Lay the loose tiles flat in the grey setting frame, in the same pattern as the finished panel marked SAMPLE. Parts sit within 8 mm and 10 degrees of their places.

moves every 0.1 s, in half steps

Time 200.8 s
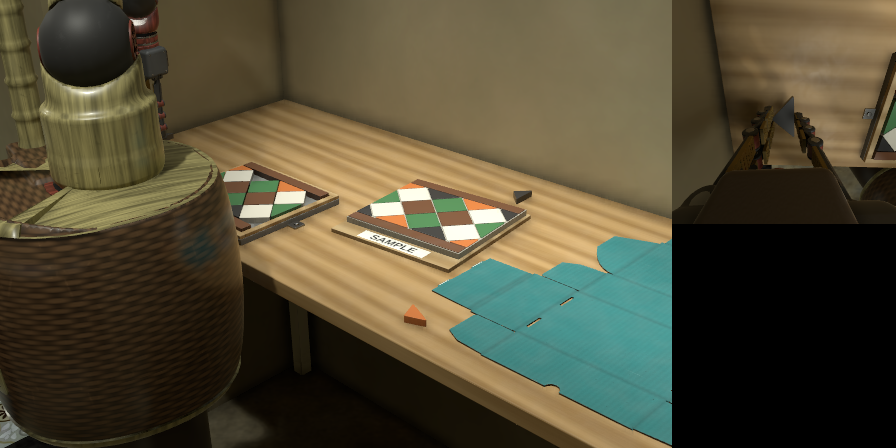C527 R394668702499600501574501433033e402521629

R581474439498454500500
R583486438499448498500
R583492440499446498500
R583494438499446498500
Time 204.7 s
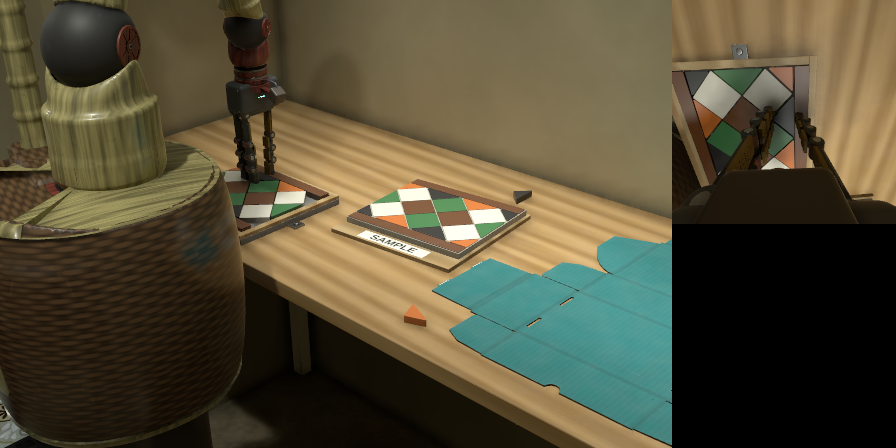C527 R451676661500600500573500568039e435514614

hold
hold
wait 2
R499488496
R501476496
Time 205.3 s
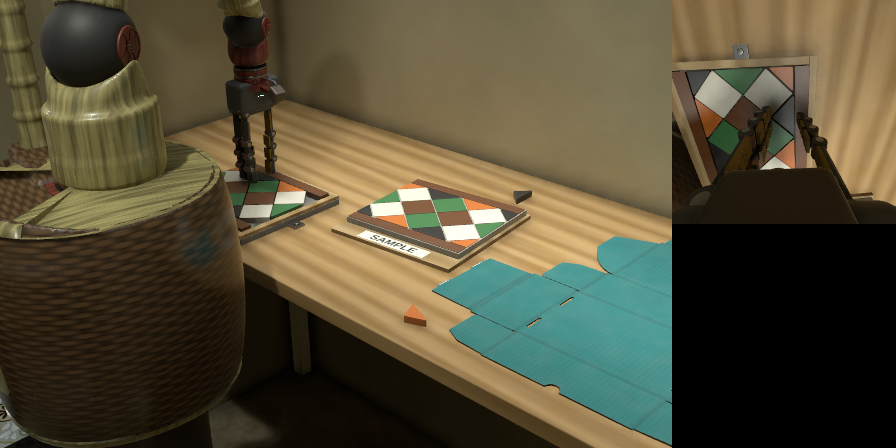C527 R451675661500600500573500568041e434513614

R516464496
R533456490500500500492
R562460484500504500500
R587468482500510500500
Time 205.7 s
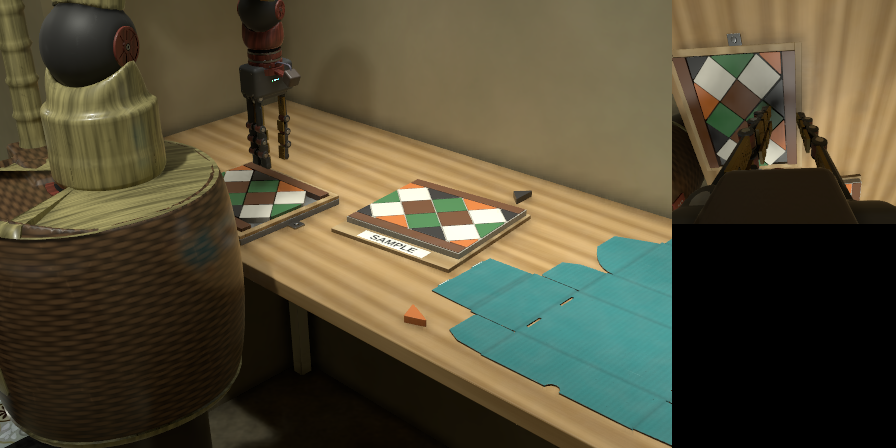C527 R461667659500600501575500567040e437508608

R598478479500520500500
R600486479500530500500
R598490477499534498500
R598492479499536498500
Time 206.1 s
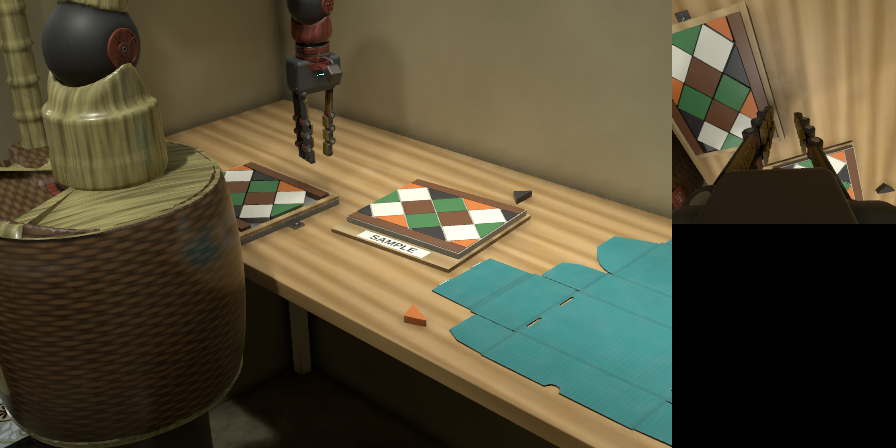C527 R483665655499600500587500549033e448508604

R598496477499536498500
R600498477500536498500
R600496477500536498500
R600496479500536498500
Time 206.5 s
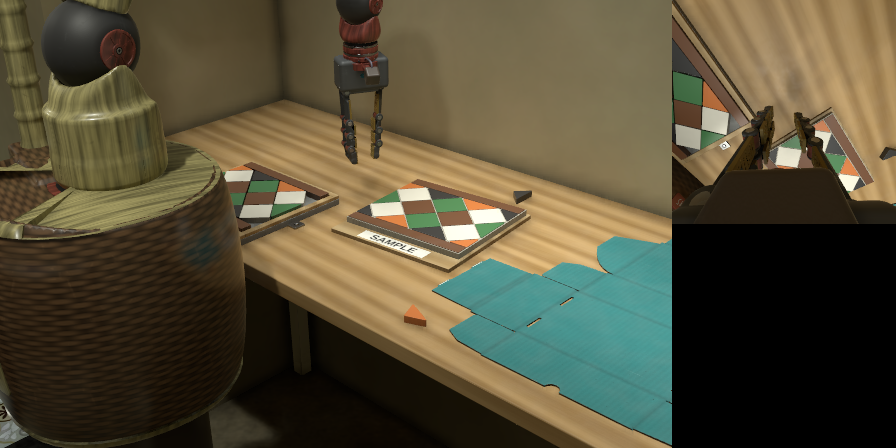C527 R505665650499600501597501524033e460512601

R598496479499536498500
R598496479499536498500
R600496479500536498500
R600498477500536498500
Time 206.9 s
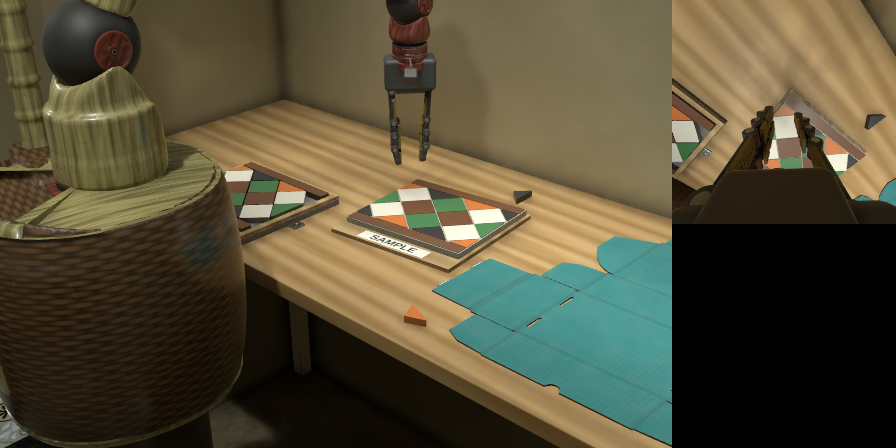C527 R527665646499600500600501496033e471517599

R600496477500536498500
R598496479500536500500
R598498479500536498500
R598502477499534498500
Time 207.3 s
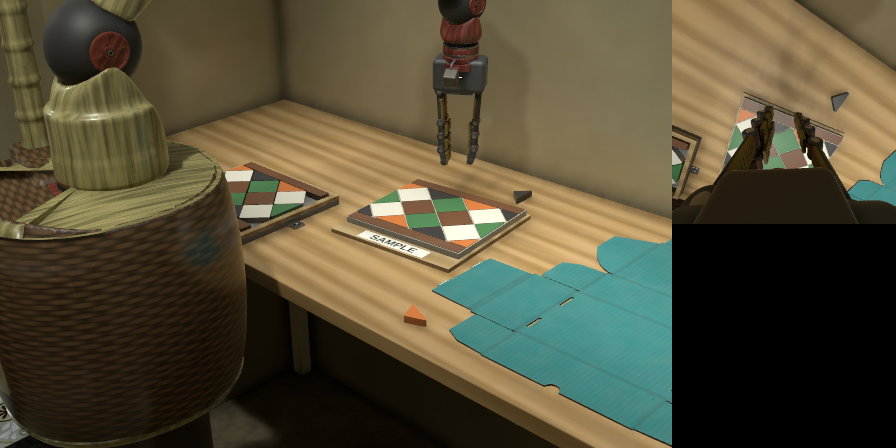C527 R549665641499600500595501470033e482524596

R598506477499534498500
R597512481500536498500
R589522481500536498500
R575532481500536498500
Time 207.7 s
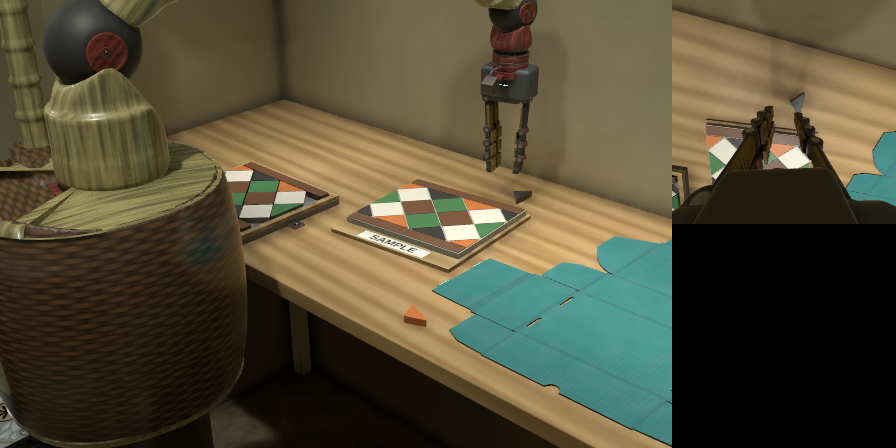C527 R570670637499600500584501445033e494536594

R548538489500534498500
R522536493500532498500
R507524498500522498500
R498510500500512498500
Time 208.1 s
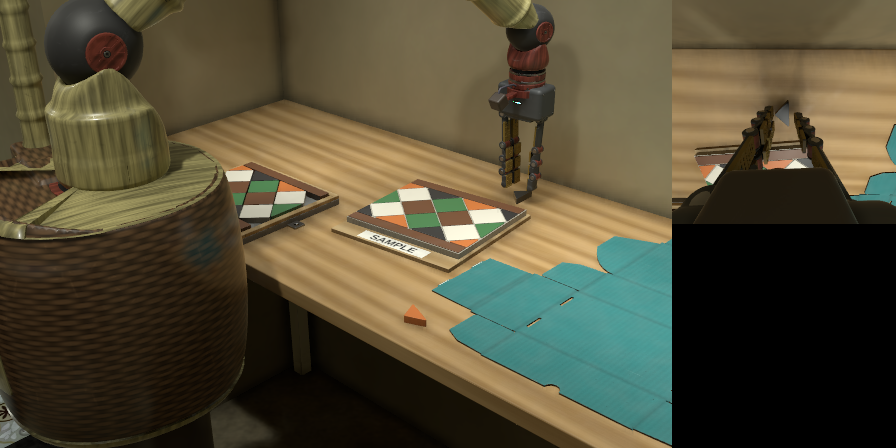C527 R575677636499600500571500430033e499545594

R496502499
hold
hold
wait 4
R498504500
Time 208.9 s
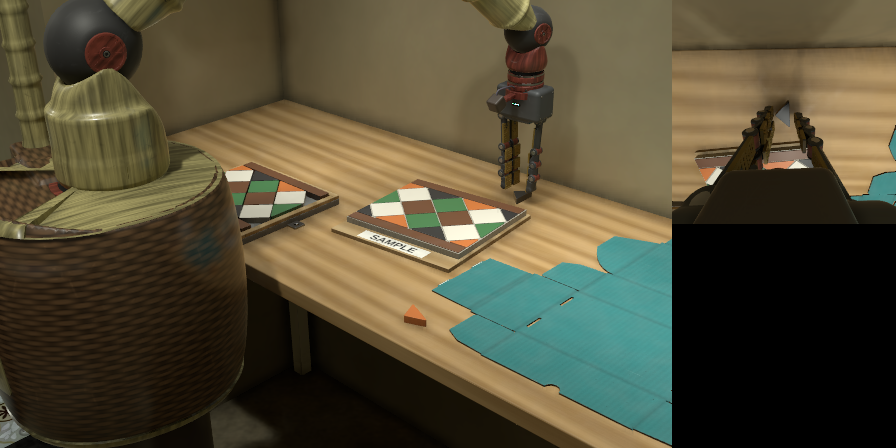C527 R574677636500600500570500429033e499545595

R498512500500498498500
R498514500
R500508500500500500481
R498502500
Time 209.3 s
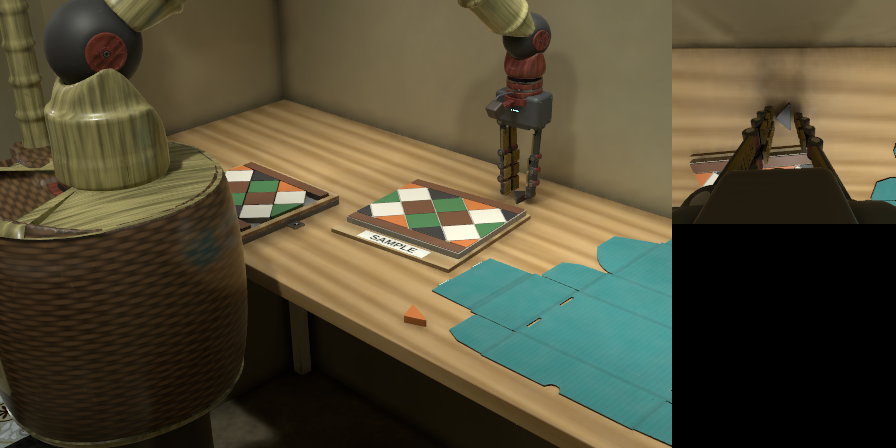C527 R574680636500600500571500429033e500547595

R499500498
hold
hold
hold
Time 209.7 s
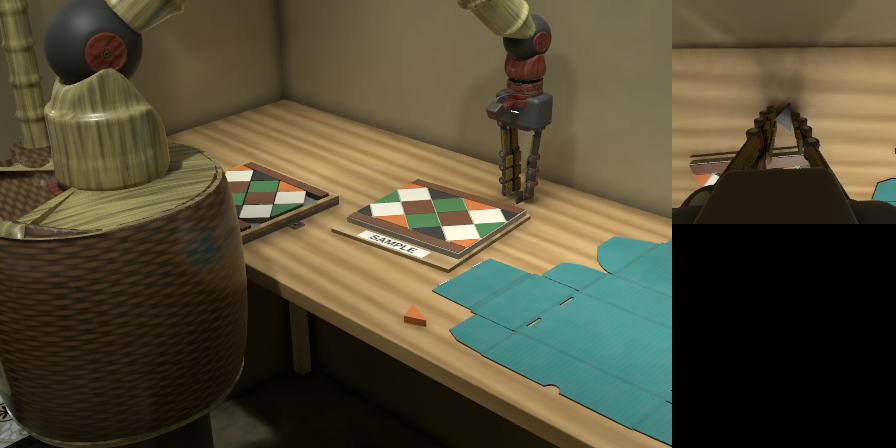C527 R574681636500600500571500429022e500547595

hold
hold
hold
R499488498500500500490
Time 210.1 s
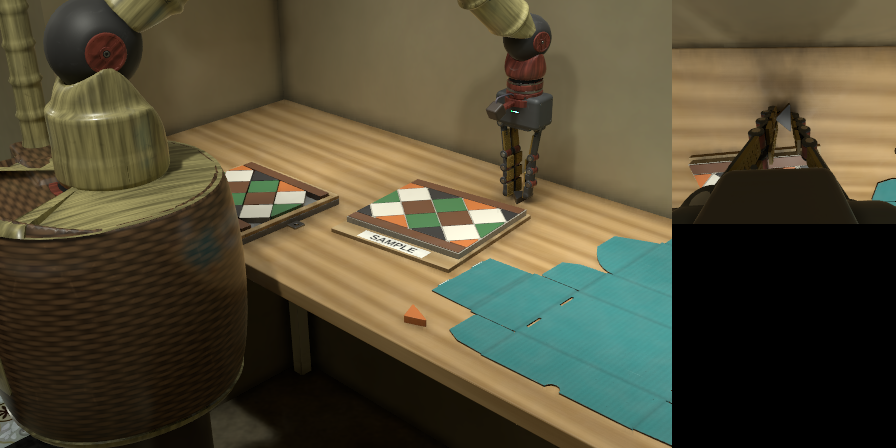C527 R574681636500600500571500429021e500547595

R497478497
R490460498
R478446499
R451442498500508500500
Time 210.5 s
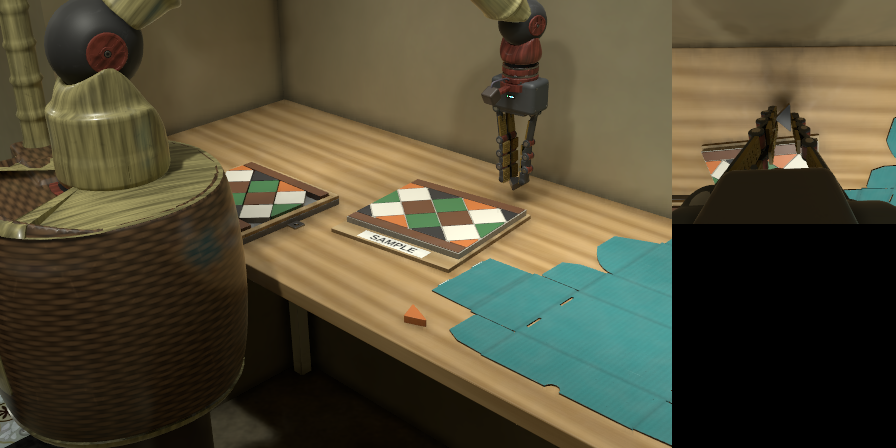C527 R572674636500600500571500429021e497541594

R425448496500520500500
R409460494500538500500
R404472495500556502500
R404486497500564502500
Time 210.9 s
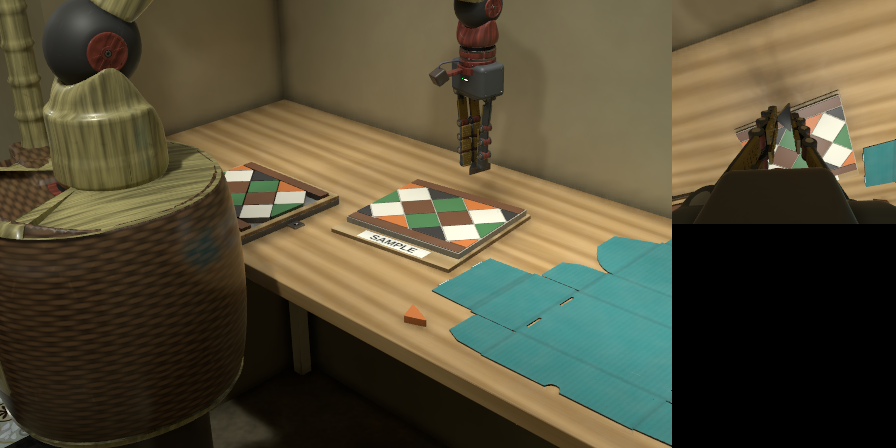C527 R552665636502600500543499410021e486525593

R404492497500566502500
R402494497500568502500
R402494495500568502500
R402496495501568502500
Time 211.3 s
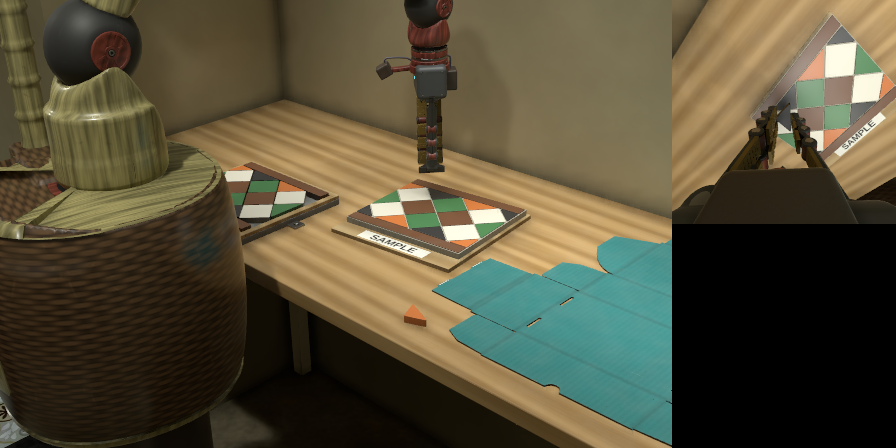C527 R530664636501600499494499400021e475516594

R401498494501568502500
R402498495500568502500
R402496497500566502500
R402498497501566502500
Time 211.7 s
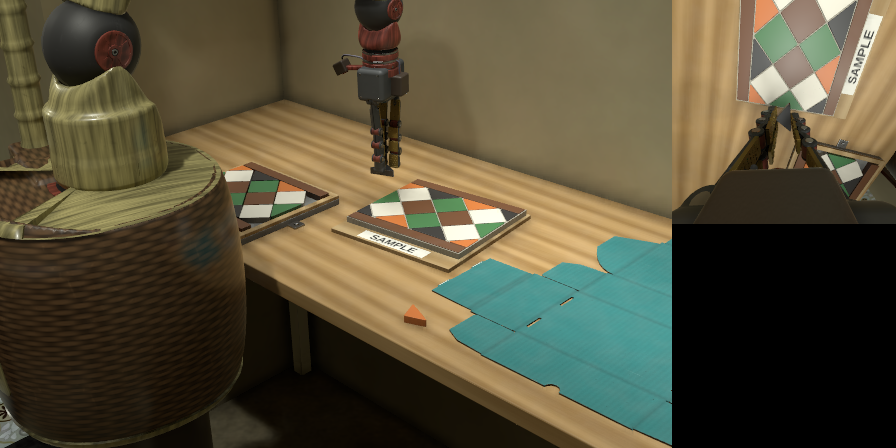C527 R509664636501600499447500415021e464510594

R402500495502568500500
R402504495500568500500
R404506495500568502500
R410514497501568502500
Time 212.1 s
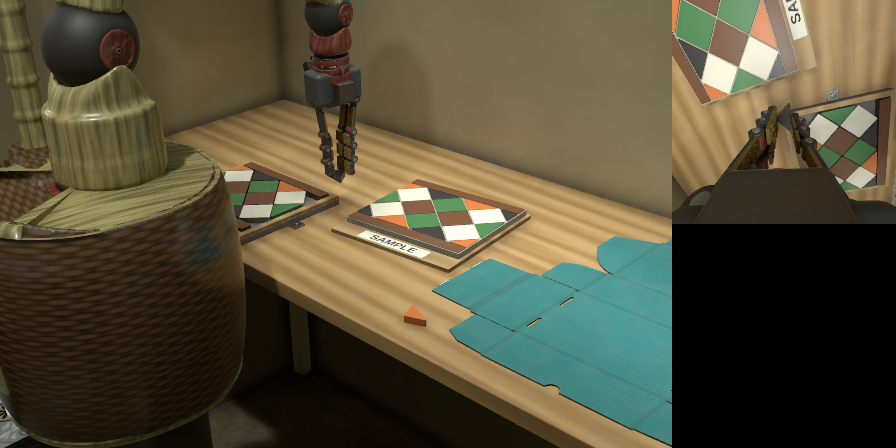C527 R488666635501600499412500452021e453506595

R420520497501568502500
R445524497502566500500
R470526497502560500500
R486522497501542502500
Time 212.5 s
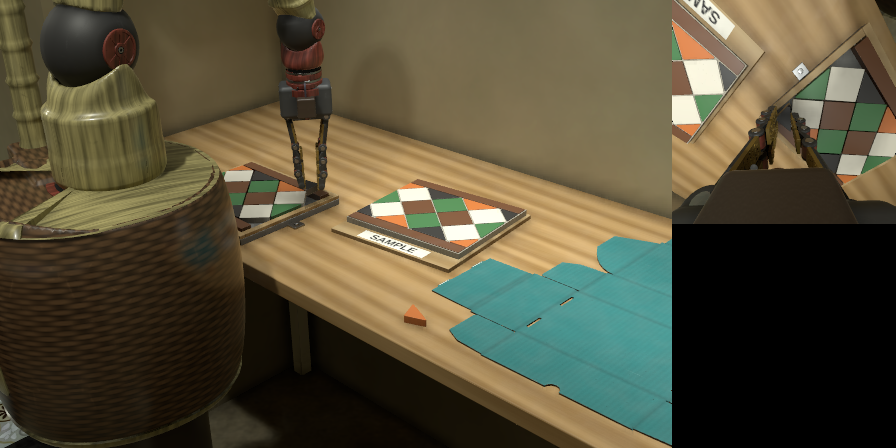C527 R477672635500600500400500497021e449508598

R497512497502524500500
R500502498500510500500
hold
hold
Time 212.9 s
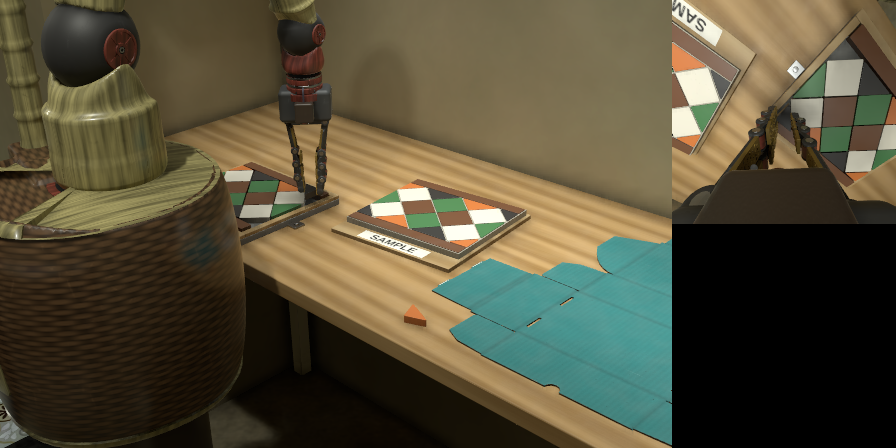C527 R477673635500600500400500504021e450509599

hold
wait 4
R499500496502500500500
R499504496
R501506496
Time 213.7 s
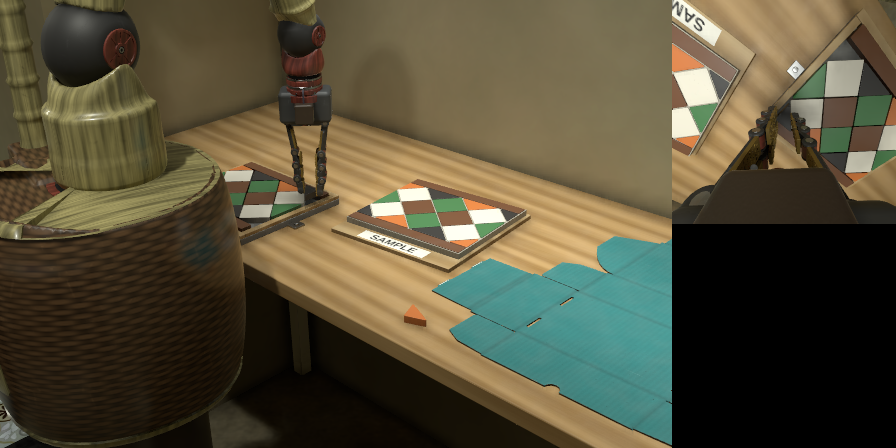C527 R477674635500600500400500504021e450509599

R500506498
R499508498
R499506498
hold
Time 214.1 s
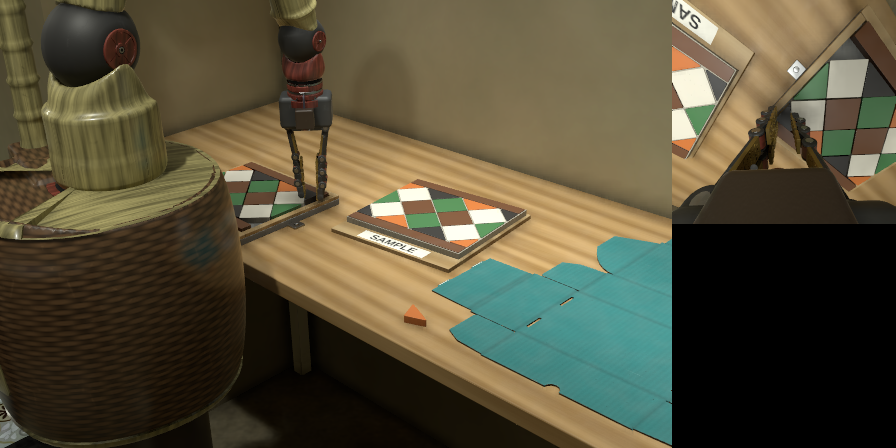C527 R477676635500600500400500503021e451511600

hold
hold
R499496498500502498510
R499496498500500498508
R499496498500500500500
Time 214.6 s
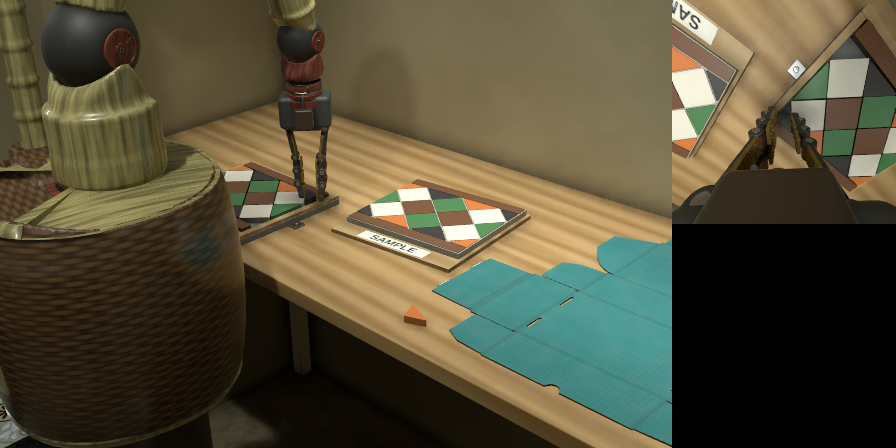C527 R477676635501600501400501504021e451511600

hold
hold
hold
hold
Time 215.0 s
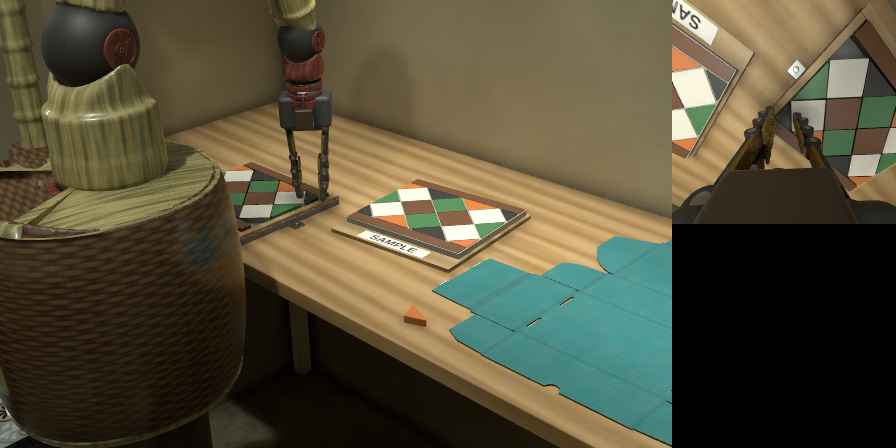C527 R477676635500600500400500504029e451511600

hold
R500488498
R501476494
R507462481
R511454462500500500507
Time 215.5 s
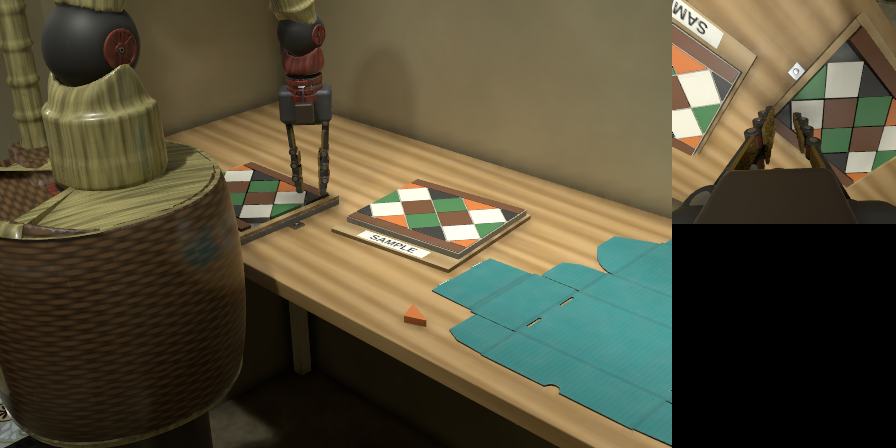C527 R478672634500600500400500504029e450508597

R524456436
R534468412500496500500
R539478400500494500500
R539486398500492500500
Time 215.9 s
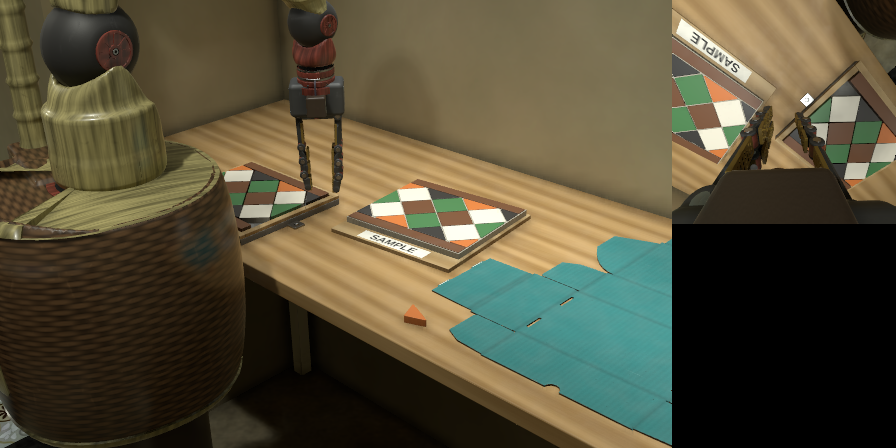C527 R485665617500600501400500502036e451501584

R539492398498490500500
R540496397498488500500
R538498396498488500500
R538498396498490500500
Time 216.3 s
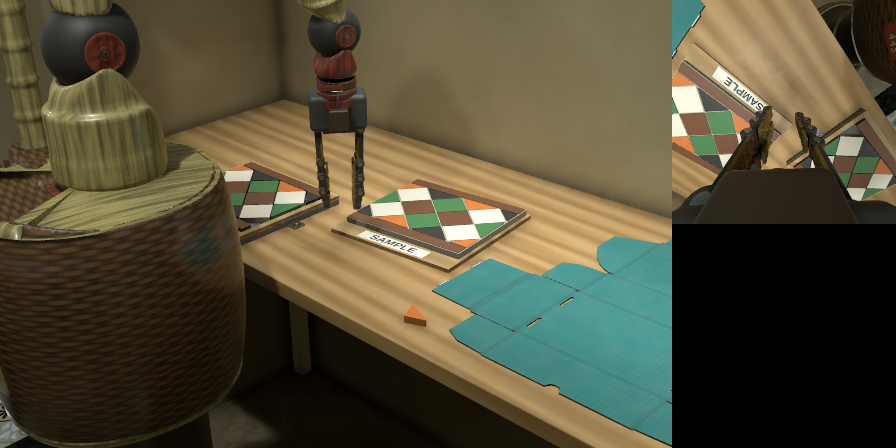C527 R493664595500600502400500494036e456499572

R538498396496490499500
R540498397497490497500
R540498397499490498500
R540500397498488500500
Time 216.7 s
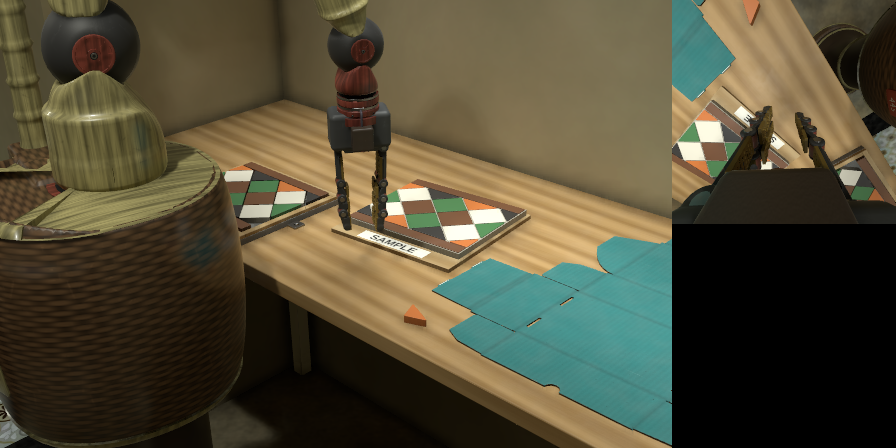C527 R501664573500600502401500486036e460499560

R540502397496488499500
R540504397496490499500
R539508398498490500500
R539512400498490500500
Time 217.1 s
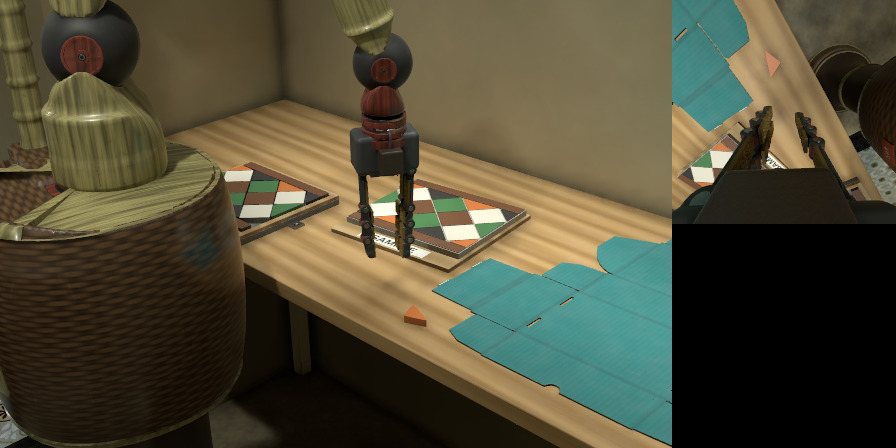C527 R510665551500600502402500479036e466501548

R535522408496490499500
R530532421497488497500
R519540447498488500500
R509540473498490500500
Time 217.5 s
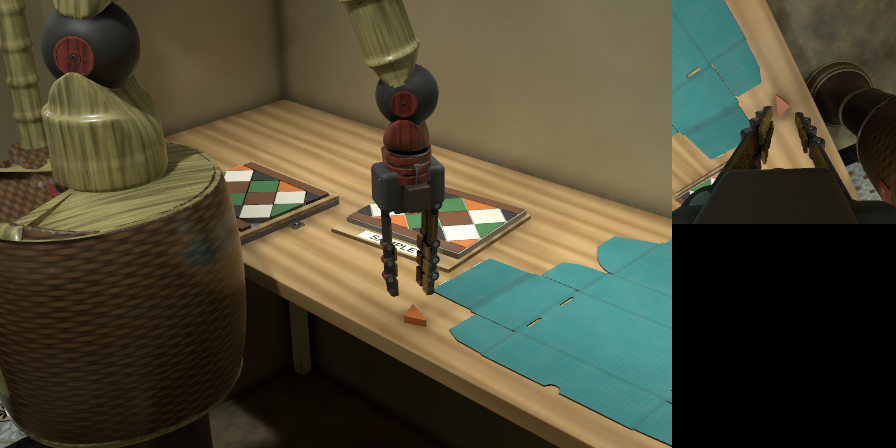C527 R517672534500600502404500471036e473507538

R502528490
R499514498497496497500
hold
R498498501
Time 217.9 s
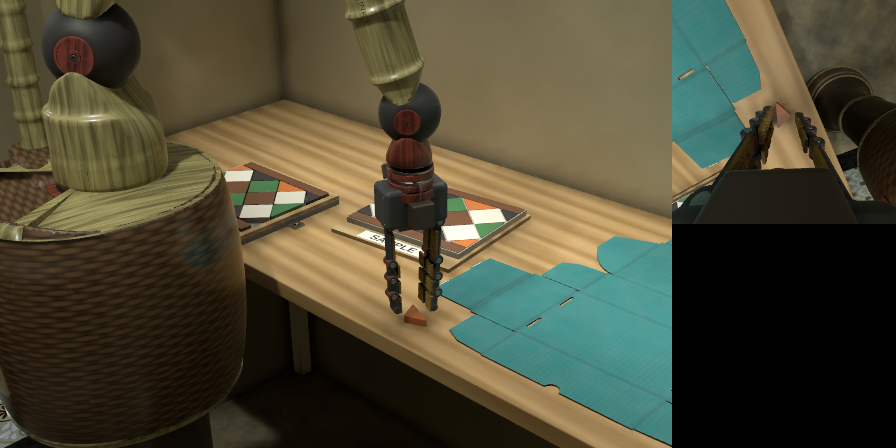C527 R517677533500600500405500467036e476510538

R500498502500500500500
hold
hold
R498496500
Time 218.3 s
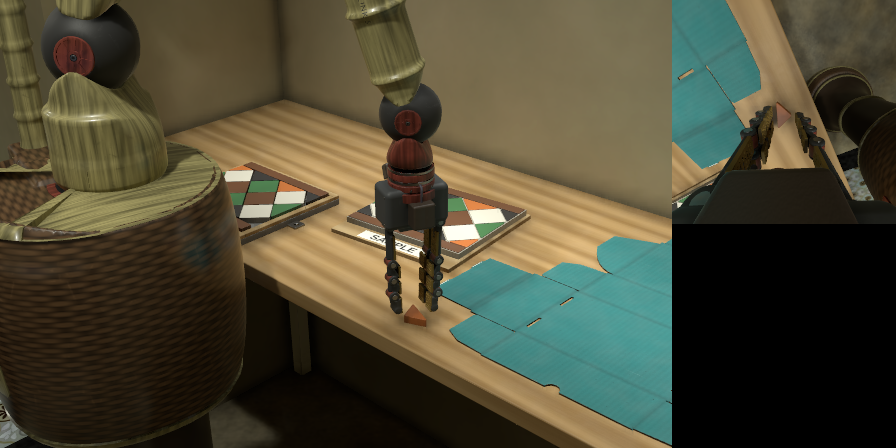C527 R517677533500600500405500467036e477510538

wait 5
R497498503
hold
hold
hold
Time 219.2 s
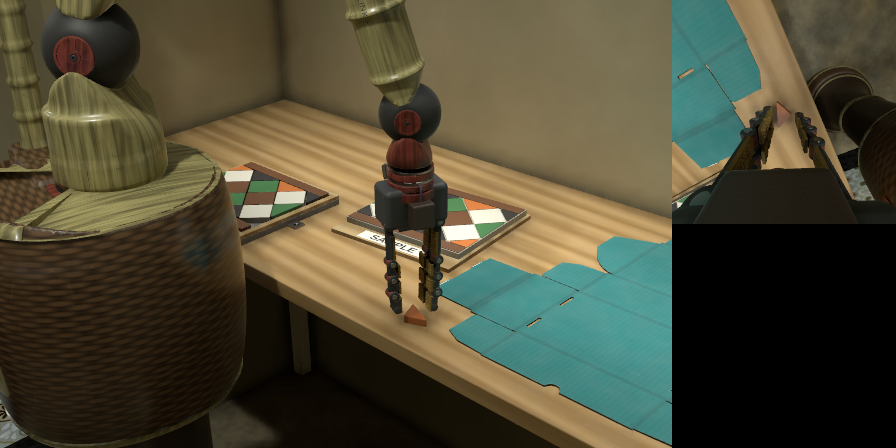C527 R517677533500600500405500468036e477510538

R498504500
R496510501
R496512501
R498510501500500500481
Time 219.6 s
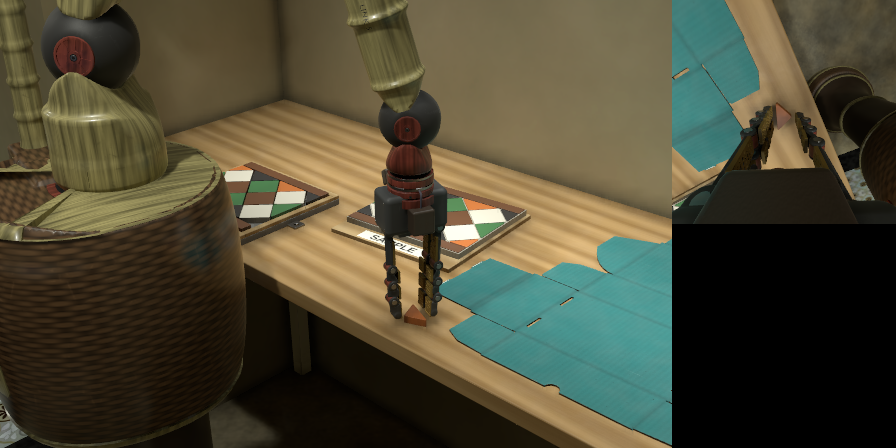C527 R517679533500600500405500468036e478512538

R498506500
hold
R496498501
hold
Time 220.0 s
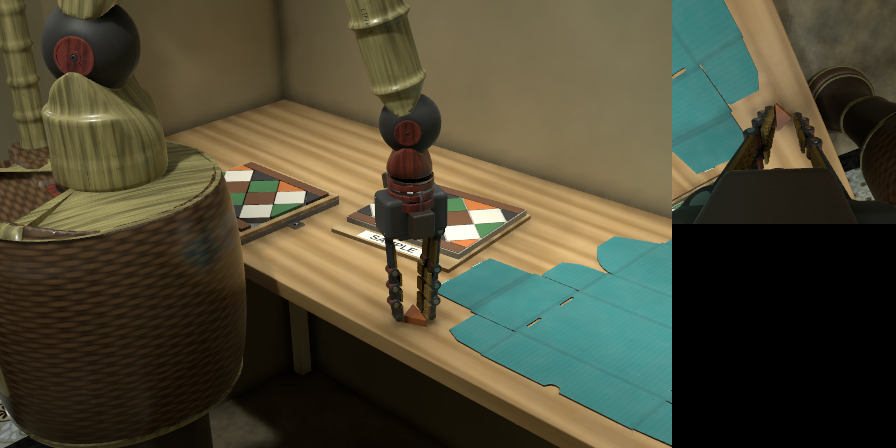C527 R517680533500600500405500468028e479513537

hold
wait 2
R498496500
R498496500500500500490
hold
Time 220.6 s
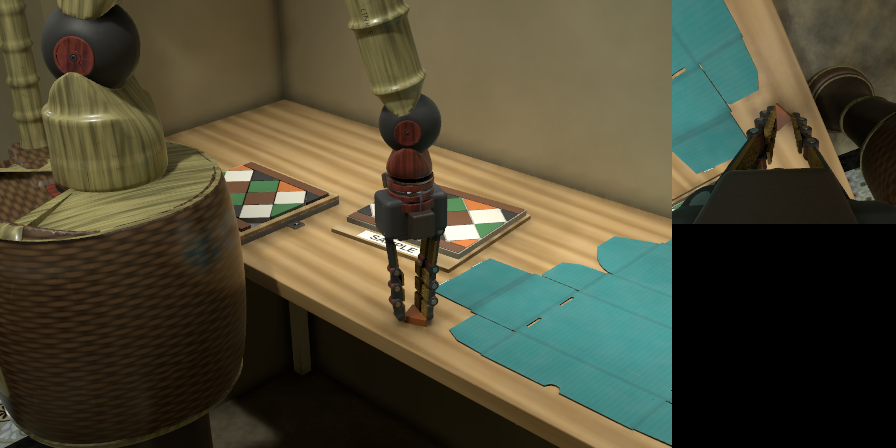C527 R517680533500600500405500467025e479513537

hold
R498488501
R496476501
R490460508
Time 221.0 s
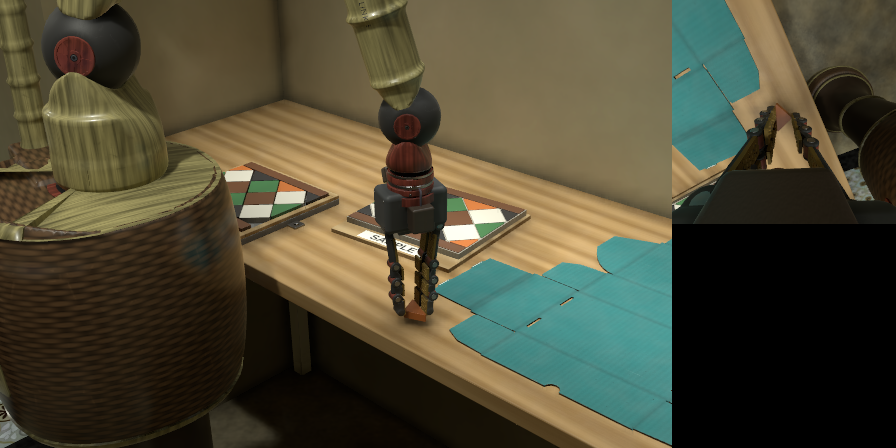C527 R517677533500600500405500468024e477511538

R481448518500498500500
R465444541500494500500
R448450561500490500500
R437464573500482500500
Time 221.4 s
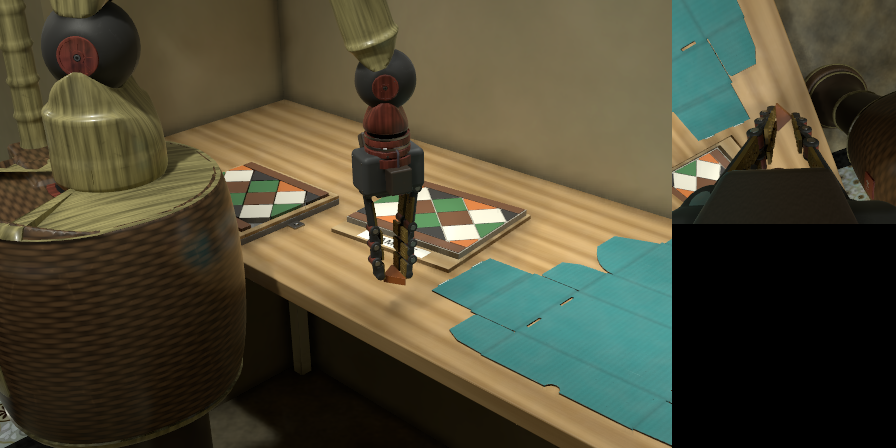C527 R510668541501600500407500464024e467502543

R434476576502474500500
R434486576502468500500
R433490578501466502500
R433496578501466502500
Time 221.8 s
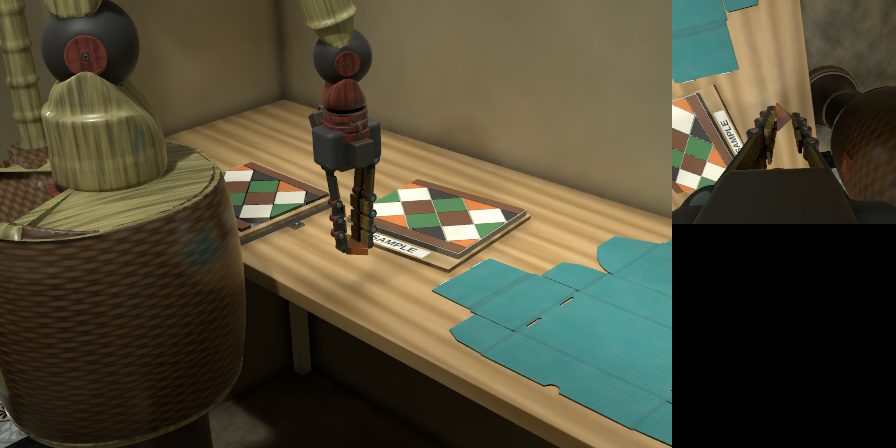C527 R495664560501600499419500441024e458497553

R435498581502466500500
R436498583502466500500
R436498583503466503500
R438498584503466503500
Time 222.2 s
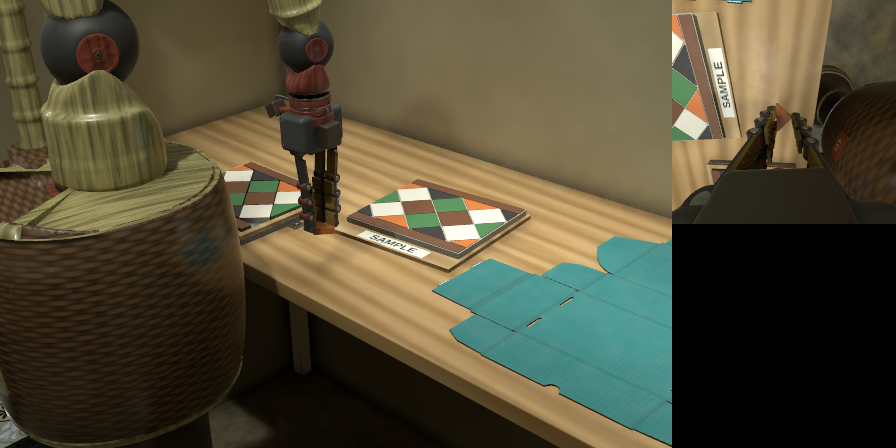C527 R481664578501600499436500423024e451496563

R441500582504466501500
R441500582502466500500
R437502581501466502500
R433504578503466503500
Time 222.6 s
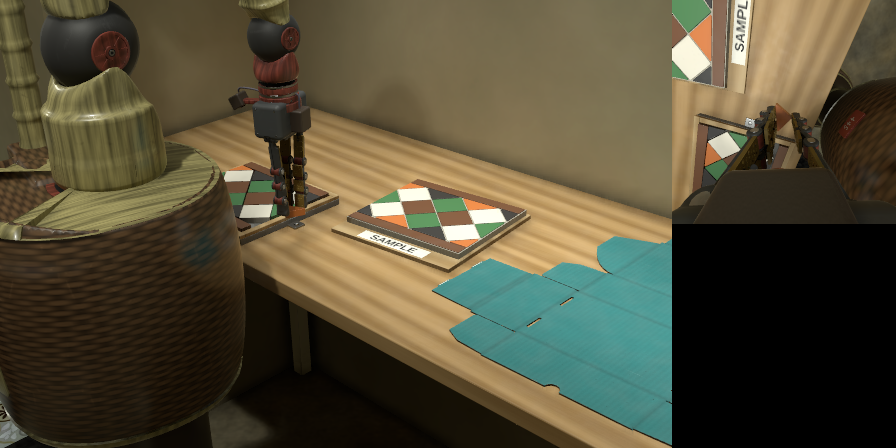C527 R468665597501600499458500409024e444496574

R430506574503466503500
R431512563501466502500
R435518554501466502500
R452526538503468503500
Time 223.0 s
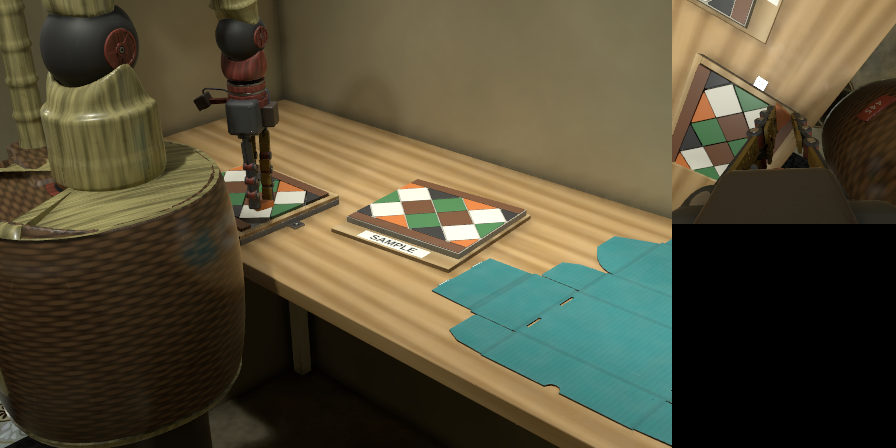C527 R454668610501600499482499402024e437498584

R471530518503470503500
R488524505502478500500
R498512501502488500500
R500504498
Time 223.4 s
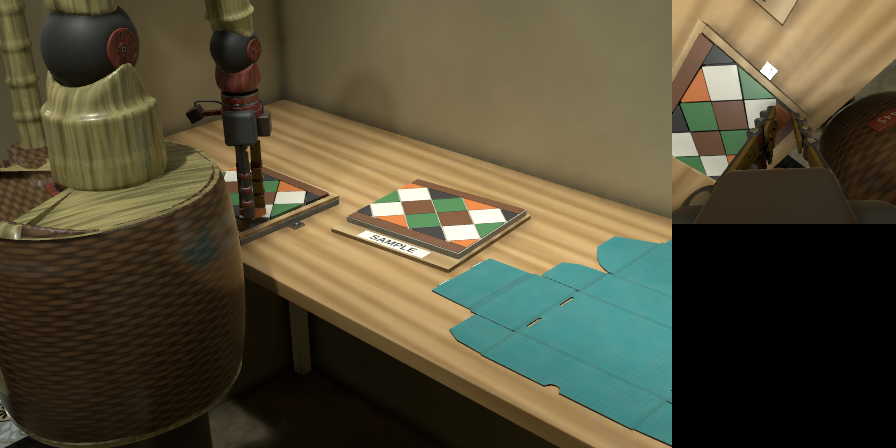C527 R452673612500600501496501400024e438502589

hold
R499498498
hold
hold
hold
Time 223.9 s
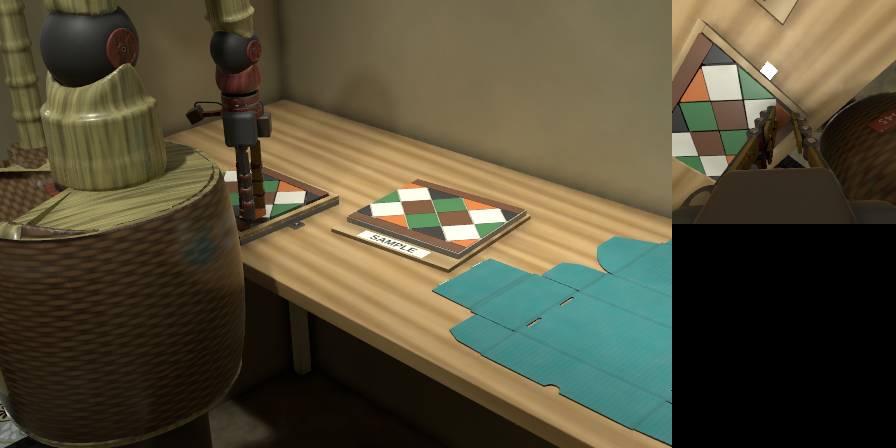C527 R452673612500600501496501400024e438502590

R501496496
R501498494
hold
hold
hold
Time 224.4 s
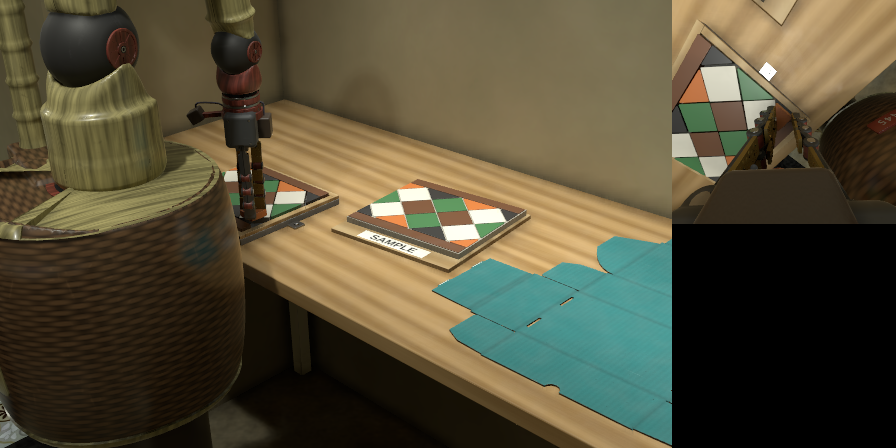C527 R452673611500600501496501400024e438502589

hold
R499496498
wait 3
R500498498
R500500498498500500500
R499504496
